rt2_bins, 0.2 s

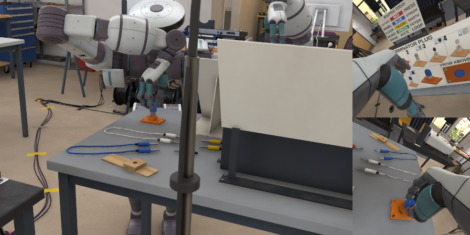R 563 11 70, 2 0 -100, 70 -71 1, 16, tips 20 40 153, 34 77 155, 8 76 154. L 499 448 288, 1 0 -100, -100 0 -1, 119, tips 22 14 152, 30 -130 154, 6 -130 154. Base. Camera 2045 73 515, -95 2 -32, 1 100 3

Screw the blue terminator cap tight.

0 128 128 129 130 131 127 222 126 119 130 130 134 130 128 133 130 128 128 128 128 128 128 0 128 128 128 128 128 128 128 128 128 128 128 128
